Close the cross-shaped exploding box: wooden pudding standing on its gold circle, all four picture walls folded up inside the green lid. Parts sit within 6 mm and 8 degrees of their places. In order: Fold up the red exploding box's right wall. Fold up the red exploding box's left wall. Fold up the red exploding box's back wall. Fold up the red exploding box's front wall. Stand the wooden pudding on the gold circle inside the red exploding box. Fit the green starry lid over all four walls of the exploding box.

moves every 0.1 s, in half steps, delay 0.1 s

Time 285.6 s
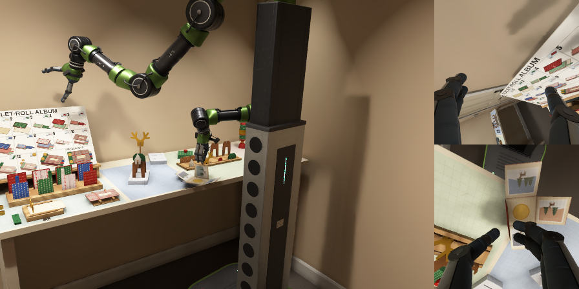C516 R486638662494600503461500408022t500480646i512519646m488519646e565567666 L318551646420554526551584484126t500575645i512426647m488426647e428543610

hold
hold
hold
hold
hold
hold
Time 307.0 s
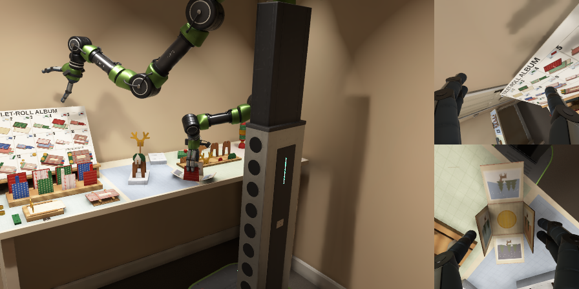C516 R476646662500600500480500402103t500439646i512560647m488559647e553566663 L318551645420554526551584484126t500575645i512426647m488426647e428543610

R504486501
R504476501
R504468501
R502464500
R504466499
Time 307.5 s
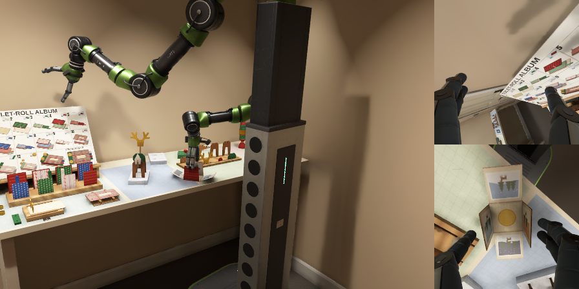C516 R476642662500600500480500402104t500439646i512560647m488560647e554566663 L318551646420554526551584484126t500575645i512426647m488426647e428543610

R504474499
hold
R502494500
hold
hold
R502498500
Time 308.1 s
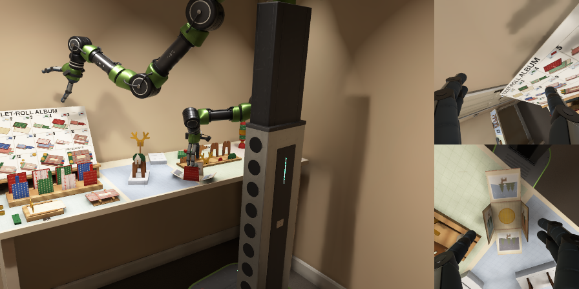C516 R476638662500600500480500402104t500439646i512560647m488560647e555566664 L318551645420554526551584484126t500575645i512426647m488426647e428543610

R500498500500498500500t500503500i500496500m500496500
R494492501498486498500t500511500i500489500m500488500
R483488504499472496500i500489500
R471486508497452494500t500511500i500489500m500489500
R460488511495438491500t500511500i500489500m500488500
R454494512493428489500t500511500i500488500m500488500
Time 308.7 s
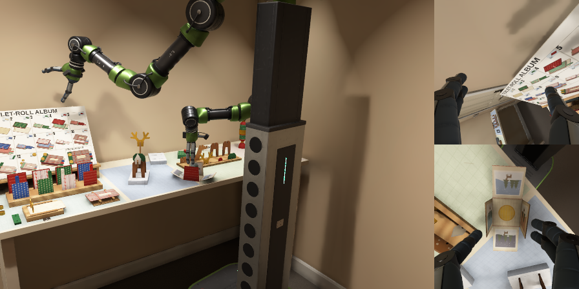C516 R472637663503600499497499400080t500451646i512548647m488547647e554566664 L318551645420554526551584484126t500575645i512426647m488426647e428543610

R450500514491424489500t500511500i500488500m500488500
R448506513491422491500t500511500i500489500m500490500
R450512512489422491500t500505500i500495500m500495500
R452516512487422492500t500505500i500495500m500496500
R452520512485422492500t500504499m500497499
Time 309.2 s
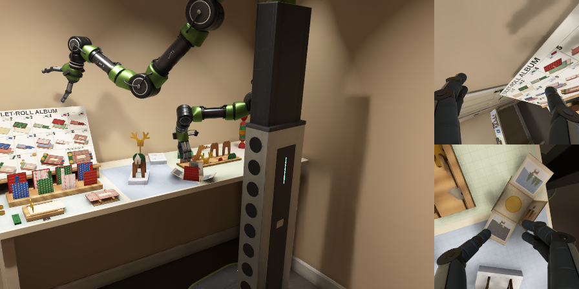C516 R462638665513599496547490412051t500465646i512534647m488533647e549565664 L318551646420554526551584484126t500575645i512426647m488426647e428543610

R454526512485424492500t500503500m500498500
R454528512483424494500t500501500
R456532512483424494500
R460532511481426493500
R469530508482434496500
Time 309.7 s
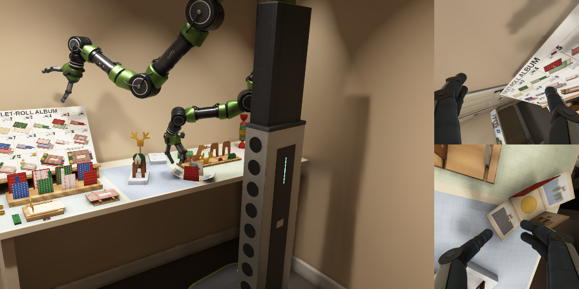C516 R453643667522597494584478450046t500468646i512531647m488531647e540563665 L318551646420554526551584484126t500575645i512426647m488426647e428543610

R479528507484446498500
R489518505490464499500
hold
hold
R502500500
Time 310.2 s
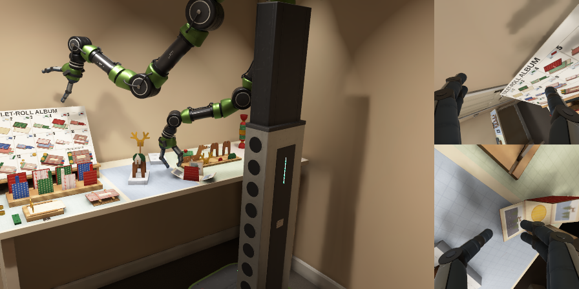C516 R449648668527596493594473478046t500468646i512531647m488531647e533560667 L318551646420554526551584484126t500575645i512426647m488426647e429543610

hold
hold
R508514499498498500500t500505500i500495500m500496500
R512526498t500506500m500495500
R517536496t500506500i500494500m500495500
R519536496t500506500i500494500m500495500
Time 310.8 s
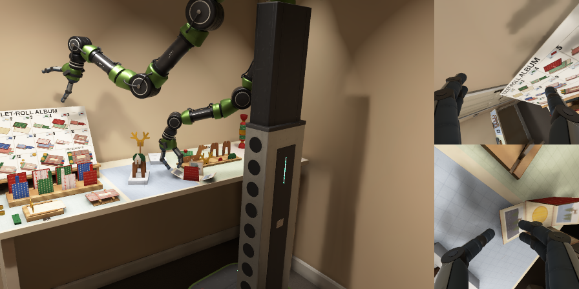C516 R450651668527596493594472480038t500472646i512527647m488527647e532560667 L318551646420554526551584484126t500575645i512426647m488426647e429543610

R517530496t500506500i500494500m500495500
R514522498t500506500i500494500m500495500
Rt500506500i500494500m500495500
Rt500506500i500494500m500495500
Rt500506500i500494500m500495500
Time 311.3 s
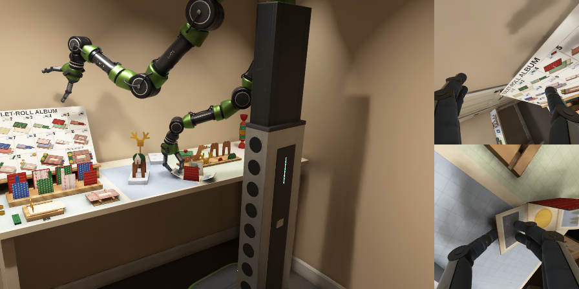C516 R452656667527596493594472480022t500481646i512519647m488521647e532560667 L318551645420554526551584484126t500575645i512426647m488426647e429543610

Rt500506500i500494500m500495500
R504498499t500506500i500494500m500495500
Rt500501500i500499500m500495500
R504498499t500500499i500499499m500495500
R504498501t500504499i500496499m500499500
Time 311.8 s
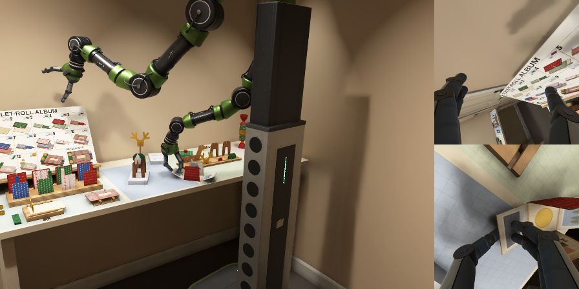C516 R452656667527596493594472480013t500485647i512515648m488514647e532560667 L318551645420554526551584484126t500575645i512426647m488426647e429543610

R504496501t500508497i500494498m500497498
R506494499t500511496i500493497m500495497
R508490499t500512495i500491497m500493497
R512488498501498504500t500510496
R516484498504498517500
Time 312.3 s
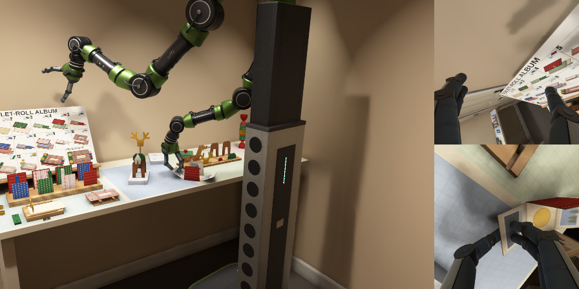C516 R453654667527596493594472480007t500490645i512514647m488514646e533560667 L318551645420554526551584484126t500575645i512426647m488426647e429543610

R523480497506500531500t500506498i500490497m500493498
R529478496509500543500i500491497
R535480494510500548500
R537482493512500550500
R539486493512500550500
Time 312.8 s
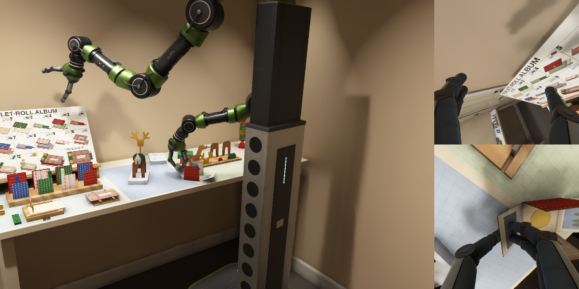C516 R457651667505600497598494479003t500491644i512511646m488511645e551566666 L318551645420554526551584484126t500575645i512426647m488426647e429543610

R541490493511500552500
R541494493512500550500i500496498m500498499
R539498491510500548500
R537500493511500544500
R538502489508498535500
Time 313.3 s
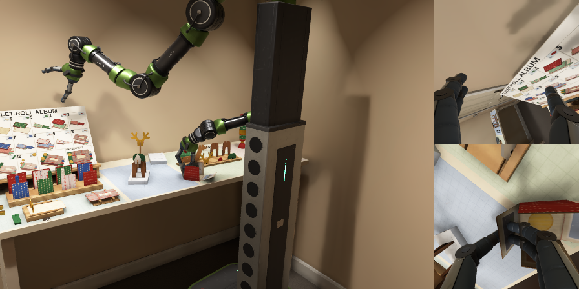C516 R463649666472596505594528479001t500491644i512509645m488509644e573567667 L318551645420554526551584484126t500575645i512426647m488426647e428543610

R540504489505496525500
R544508488t500506497i500498500
R544514488499498506500
R542518489t500505498
R540524489m500499500
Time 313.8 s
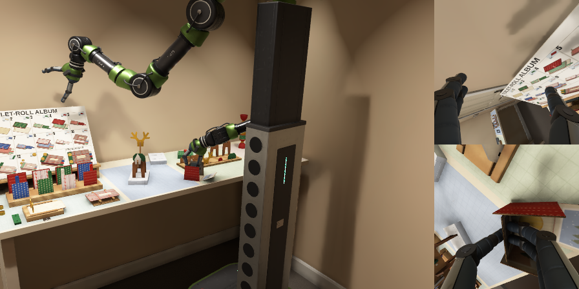C516 R470650664460591507589541481000t500493643i512509645m488509644e583566669 L318551646420554526551584484126t500575645i512426647m488426647e428543610

R536528490i500497499m500498500
R529528494t500502500
R523524495i500496499m500496499
hold
Rt500503499i500495498m500495498
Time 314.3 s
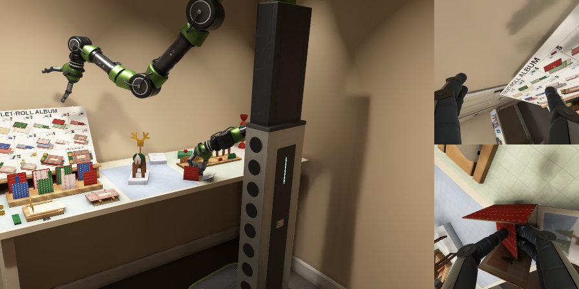C516 R476655663460591507589541481000t500494643i512510646m488510645e586566670 L318551646420554526551584484126t500575645i512426647m488426647e428543610

hold
hold
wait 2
R510504499t500502499i500496498
R514508498t500501500i500498499m500498499
R519510496500500498500t500499500i500501500m500501500
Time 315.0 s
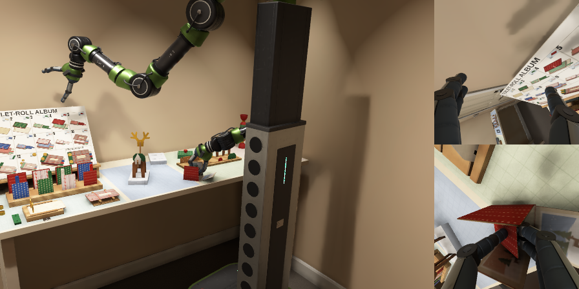C516 R476655662460591507589541481000t500494643i512509646m488510646e586566671 L318551645420554526551584484126t500575645i512426647m488426647e428543610

R517510496499500494500t500498500i500502500m500502500
R512510498497500490500t500497500i500503500m500503500
R508508499498500486500t500495501i500503500m500503500
R504506499496500483500
R504506499496500481500i500502499m500502499
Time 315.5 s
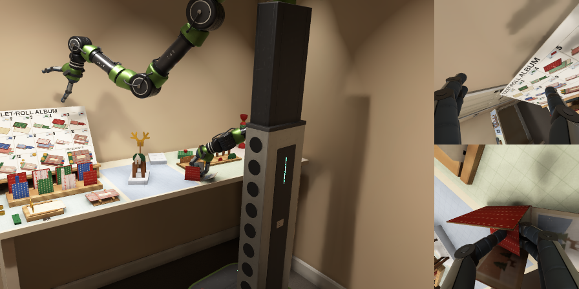C516 R479657662464593506591537480006t500491643i512513647m488514646e587566671 L318551645420554526551584484126t500575645i512426647m488426647e428543610

R502504498496500485500t500498500
Rt500498500
hold
hold
Rt500497502
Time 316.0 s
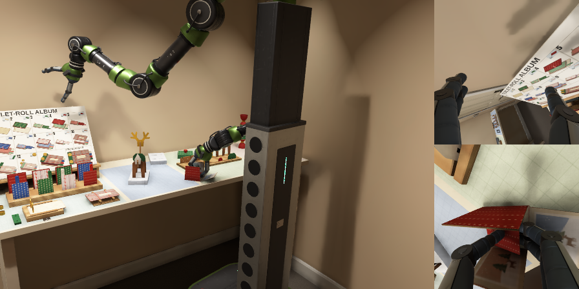C516 R479658662472596505594529480011t500488643i512516646m488517646e585566670 L318551646420554526551584484126t500575645i512426647m488426647e428543610

Rt500500501i500497499m500497500
Rt500503499i500494498m500495498
Rt500504499m500495499
hold
hold
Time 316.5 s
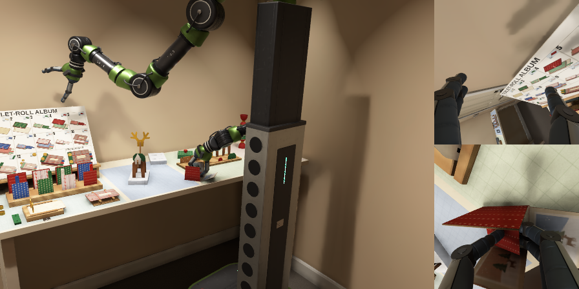C516 R479658662472596504594529480010t500488643i512515646m488515645e585566670 L318551646420554526551584484126t500575645i512426647m488426647e428543610

hold
Rt500503499i500496499m500497499
Ri500497499m500498499
Rt500502500
Rt500501500i500498499
Rt500502500
hold
hold
hold
hold
Rt500503499i500496499
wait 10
R504496501499502494500t500501500i500498499
R504488501498502486500t500498501i500501500m500500501
R498476502497502479500t500494502i500503501m500502501
R488466502495500477500t500493502i500504501m500503501
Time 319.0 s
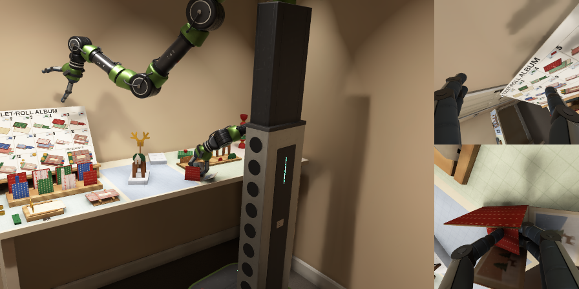C516 R479657662474597504594526479011t500487644i512514646m488515646e585566670 L318551645420554526551584484126t500575645i512426647m488426647e428543610

R473456505493500475500
R461454507491498473500
R455456508492498471500m500501500
R453458508493498473500
R461454507
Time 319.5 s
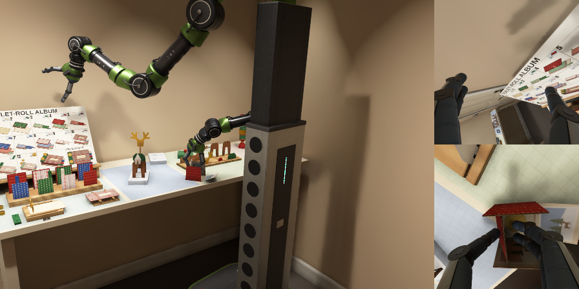C516 R474650663491600500597509478020t500481645i512518646m488518646e577567668 L318551645420554526551584484126t500575645i512426647m488426647e428543610

R473450507
R485448504499500496500
R496450501
R500464500
hold
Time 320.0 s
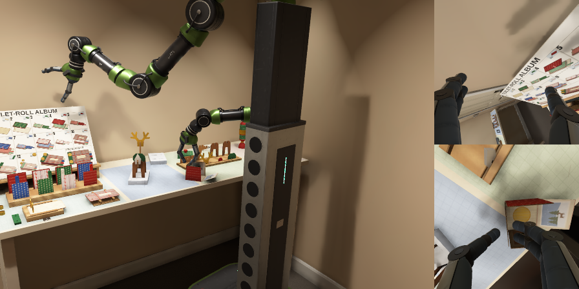C516 R468640664500600498598500478021t500480645i512518646m488518646e571567667 L318551646420554526551584484126t500575645i512426647m488426647e428543610

hold
hold
R502498500
hold
R506498499t500496500i500505500m500504500
R525500495501500504500t500487500i500513500m500513500
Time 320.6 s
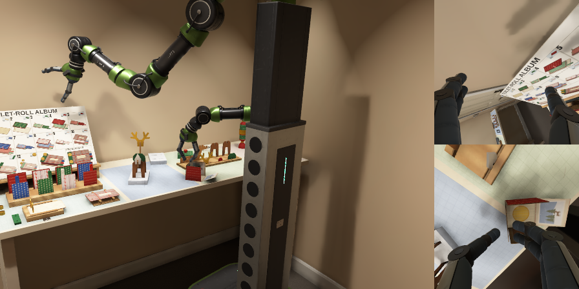C516 R468638664500600498598500478021t500480645i512518646m488518646e571567667 L318551645420554526551584484126t500575645i512426647m488426647e428543610

R546502490503500508500t500488500m500512500
R575508483504500515500
R598512478505500521500
R612520474507500523500
R618524473507502523500
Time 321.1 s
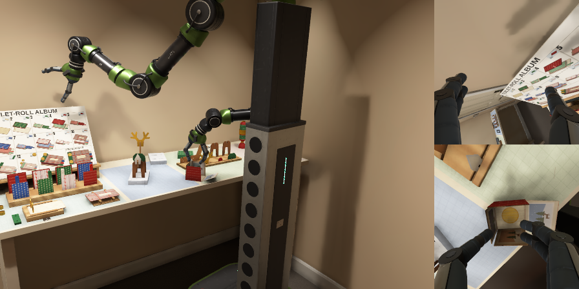C516 R480639662492600501597508478046t500468646i512531647m488531647e583566669 L318551645420554526551584484126t500575645i512426647m488426647e428543610

R616530473507502523500
R612534474507500523500
R596538478505500521500
R573536483504500519500
R544524489
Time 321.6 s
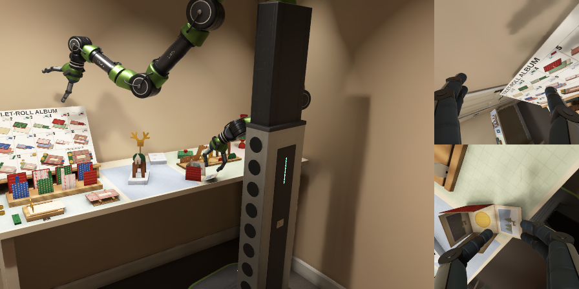C516 R501646657477597506595524478046t500468646i512531647m488531647e602560681 L318551646420554526551584484126t500575645i512426647m488426647e428543610

R523514495
hold
hold
hold
hold
R498512498t500504500i500496500m500496500
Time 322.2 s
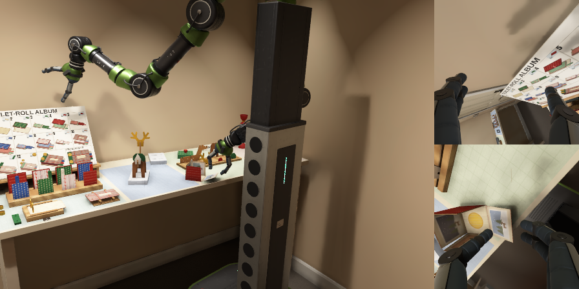C516 R505648656473596507594528478046t500468646i512531647m488531647e603559686 L318551646420554526551584484126t500575645i512426647m488426647e428543610

R494526499t500505500i500495500m500495500
R490536499t500505500i500495500m500495500
R488536500t500505500i500495500m500495500
R490530501t500505500i500495500m500495500
R492522501t500505500i500495500m500495500
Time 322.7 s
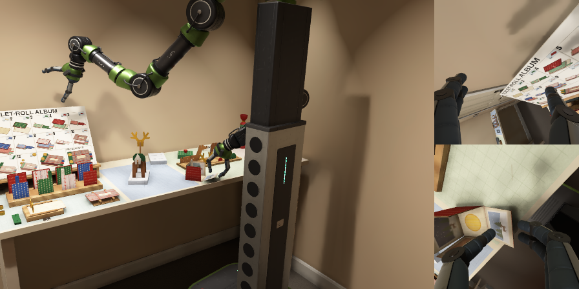C516 R503653656473596507594528478035t500473646i512526647m488526647e600560684 L318551646420554526551584484126t500575645i512426647m488426647e428543610

R496514501t500505500i500495500m500495500
Rt500505500i500495500m500495500
R500502500t500505500i500495500m500495500
R500498500t500505500i500495500m500495500
Rt500505500i500495500m500495500
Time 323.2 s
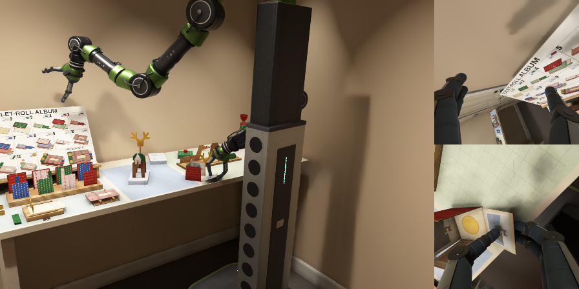C516 R502656657473596506594528478021t500481646i512519647m488518647e599561682 L318551646420554526551584484126t500575645i512426647m488426647e428543610

Rt500505500i500495500m500495500
R502498500t500505500i500495500m500495500
R502496500t500505500i500495500m500495500
R500496500t500501500i500495500m500495500
R500494500t500501500i500499500m500499500
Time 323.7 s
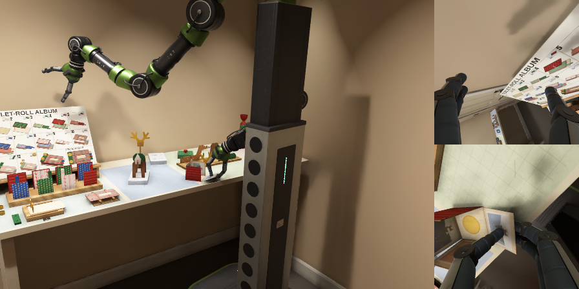C516 R502655657473596506594528478008t500487646i512512647m488512647e599561682 L318551646420554526551584484126t500575645i512426647m488426647e428543610

R498492500t500505498i500498499m500498499
R496488501498500498500t500508497i500496498m500496498
R489482505496500485500t500509496i500494497m500494497
R483478506494502471500
R475476505491500461500i500494498m500493498
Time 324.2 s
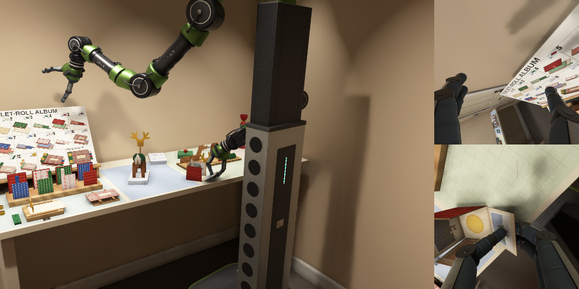C516 R501654657475597506594525478002t500491645i512510646m488510646e599561681 L318551646420554526551584484126t500575645i512426647m488426647e428543610

R469478504488500454500m500494498
R467482506486498452500
R465484506486498452500
R465488506486496450500
R463490505486498450500
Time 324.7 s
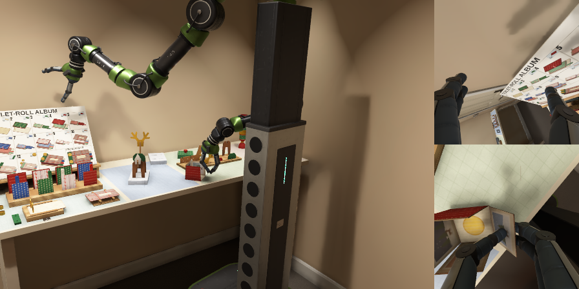C516 R495650658505600499597495476000t500492644i512509646m488509646e590565671 L318551645420554526551584484126t500575645i512426647m488426647e428543610

R463494507486498450500
R463496509488498454500
R463498509492498467500
R463502509
R463508509
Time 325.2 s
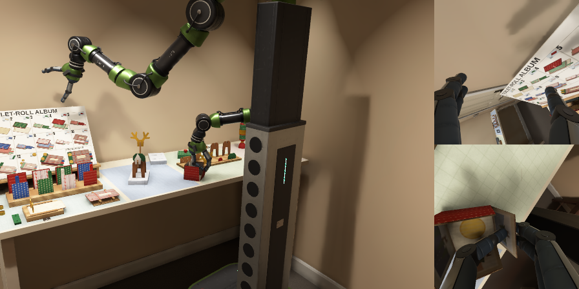C516 R488649660536593491590463479000t500493643i512509646m488509646e567567667 L318551645420554526551584484126t500575645i512426647m488426647e428543610

R464514510
R466520510t500502500i500494498m500494498
R469526508
R477530507
R483530504
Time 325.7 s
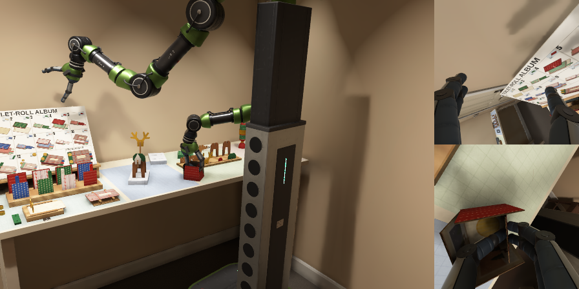C516 R480651662540591491589459479000t500493644i512508646m488507645e556566666 L318551646420554526551584484126t500575645i512426647m488426647e428543610

R492520503
Rt500506498i500497499m500497499
R502506500
hold
hold
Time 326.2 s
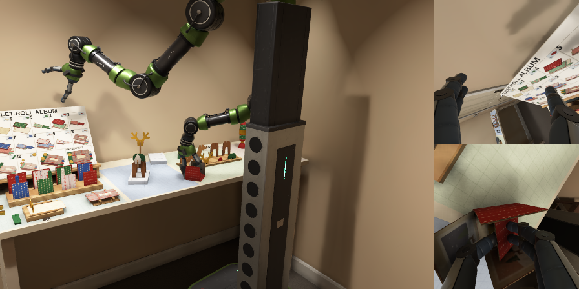C516 R478655662540591491589459479000t500490645i512508646m488507645e552566666 L318551645420554526551584484126t500575645i512426647m488426647e428543610

hold
R500504500t500504498i500498499m500498499
R496506501t500500499i500499500m500499500
R494508501501500506500t500498500i500501500m500501500
R492510503503500510500t500497500i500503500m500503500
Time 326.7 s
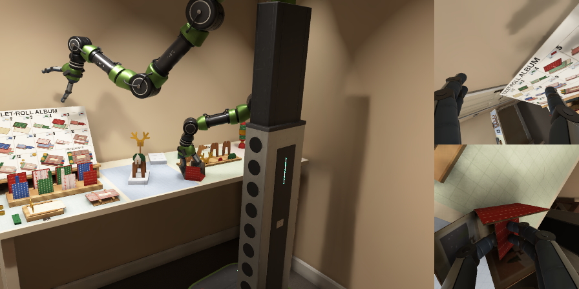C516 R477655662540591491589459479002t500489646i512508646m488508645e551566666 L318551645420554526551584484126t500575645i512426647m488426647e428543610

R490512503504500517500t500497500i500504500m500504500
R492512503505500523500t500493499i500508500m500508500
R492510501507500527500t500492499i500510501m500510501
R494506501506500529500t500493499i500510501m500510501
Rt500495500i500508501m500509501
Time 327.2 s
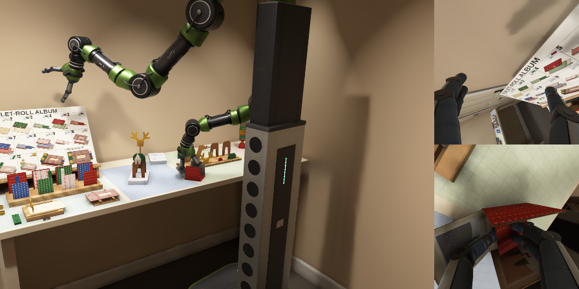C516 R475657663530595493593469478018t500481645i512517646m488516646e555566666 L318551645420554526551584484126t500575645i512426647m488426647e428543610

R500502500502500512500i500506500m500504500
Rt500496501i500503500m500501500
Rt500501500i500496499m500496499
Rt500504499i500493499m500494499
hold
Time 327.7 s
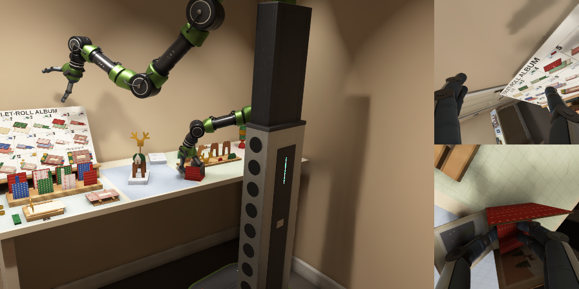C516 R474658663521598495595478478028t500479645i512524646m488523646e559567666 L318551645420554526551584484126t500575645i512426647m488426647e428543610

Rt500504499i500495499
Rt500505499i500495499m500495499
Ri500494499
Rt500506498m500494499
hold
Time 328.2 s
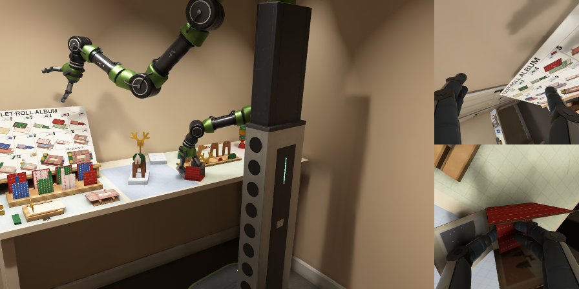C516 R474658663522597495595478478023t500480645i512520646m488520646e559567666 L318551645420554526551584484126t500575645i512426647m488426647e428543610

Rt500507498
Ri500494498
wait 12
R500496502t500505499i500496500m500495499
R500488502t500501500i500499500m500498500
R506476501503500508500t500496501i500502501m500501500
R517464496504500517500t500494501i500503501m500503501
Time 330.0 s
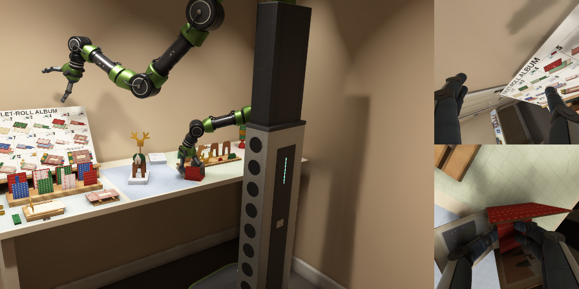C516 R474657663522597495595477478021t500482645i512520646m488520646e559567666 L318551645420554526551584484126t500575645i512426647m488426647e428543610

R533458492505500523500
R544452489507500527500i500502500
R552454489507500527500t500499500m500501500
R554458489507500525500
R548456488504500519500
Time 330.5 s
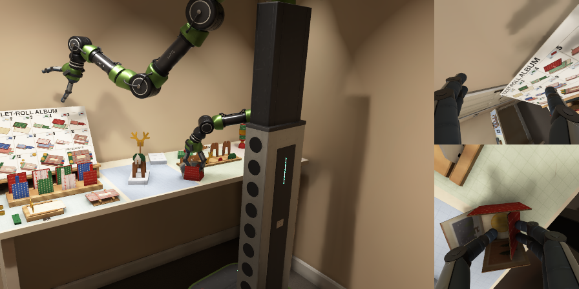C516 R479649662508600498597492477029t500476645i512522647m488522647e574567667 L318551646420554526551584484126t500575645i512426647m488426647e428543610

R539452491
R525448493
R515452496
R508466499
R504480499
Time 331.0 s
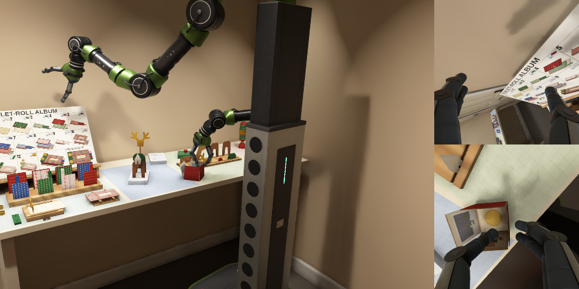C516 R485640660500600500597500477029t500476645i512522646m488522647e586566670 L318551646420554526551584484126t500575645i512426647m488426647e428543610

hold
hold
R502498500
hold
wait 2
R514484518500512502500t500492500i500509500m500509500
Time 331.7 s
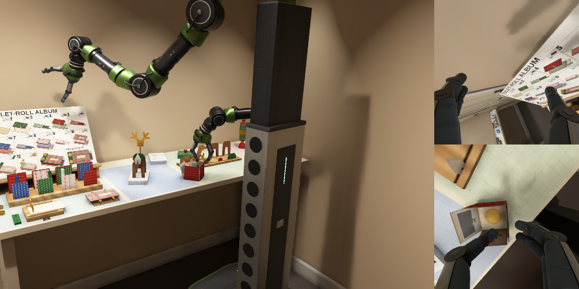C516 R486638660500600500597500477029t500476645i512522646m488522647e587566670 L318551646420554526551584484126t500575645i512426647m488426647e428543610

R525468540502524502500t500487500i500513500m500514500
R542450566502538502500i500512500
R555440586503548504500
R564436599503554504500
R569438606503556504500
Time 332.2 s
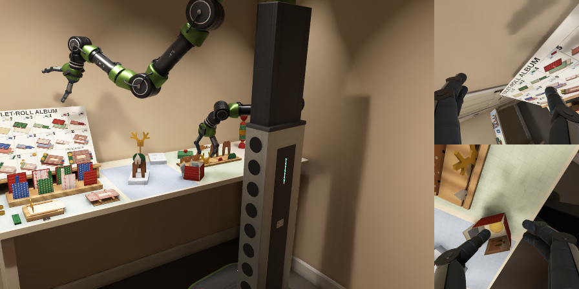C516 R492630671498600501591502458054t500464645i512535647m488536647e593564669 L318551646420554526551584484126t500575645i512426647m488426647e428543610

R571444608501558504500
R572450612503558506500
R572456614503558506500
R574462616503558506500
R576468617501558506500
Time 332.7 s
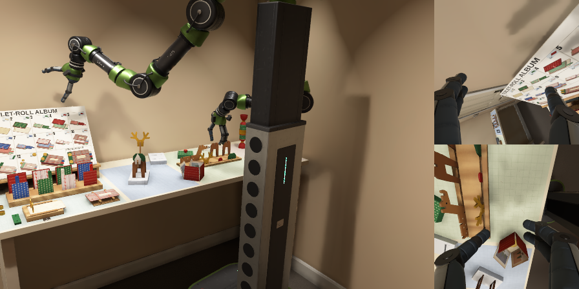C516 R505619693495600503567506426055t500463645i512536646m488536647e603561660 L318551646420554526551584484126t500575645i512426647m488426647e428543610

R575474619501558506500
R575480619501558506500
R575484621501558506500
R577490623501558506500
R577494623499558506500
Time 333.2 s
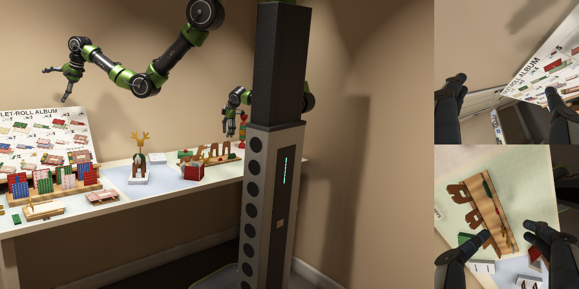C516 R519615717491600505532507406055t500463645i512536646m488536647e599560645 L318551645420554526551584484126t500575645i512426647m488426647e428543610

R577500623499558506500
R577504623499558508500
R577510623499558508500
R577516623499558508500
R577522623499556508500
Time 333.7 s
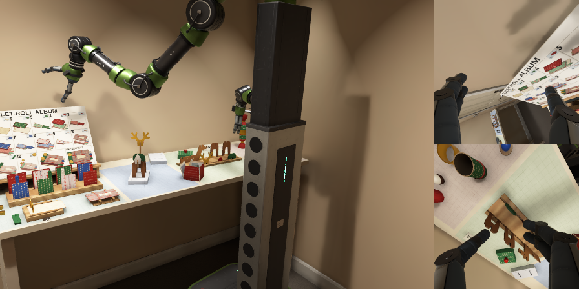C516 R533615741488599507493506400055t500463645i512536646m488536647e583563644 L318551646420554526551584484126t500575645i512426647m488426647e428543610

R577526623499556508500
R575532621497558508500
R573538618497558508500
R572546616497558510500
R570552614497558510500
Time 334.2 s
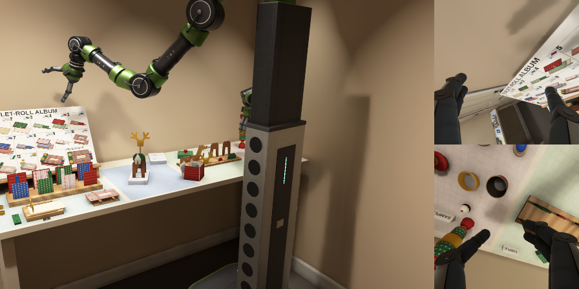C516 R547621765486598510455502411055t500463645i512536646m488536647e571567659 L318551646420554526551584484126t500575645i512426647m488426647e428543610

R566562611495556509500
R563570607495556509500
R556582598495556509500
R549588587495556509500
R539588570495550509500
